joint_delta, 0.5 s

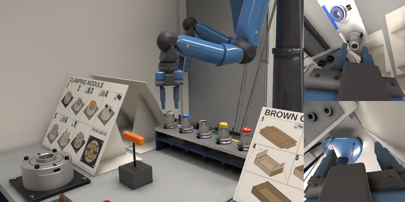R joints -8 -16 136 0 -109 -3, 347 -175 234, 18 3 -98, 20 -98 1, 94. L joints 20 10 97 0 -106 70, 467 360 169, 0 0 -100, 100 1 0, 35. Torso joints 784. Base. Camera 557 1497 427, -2 -98 -21, -100 3 -5

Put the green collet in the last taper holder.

R499501499500500501500 L356471563511447343500 B500500500
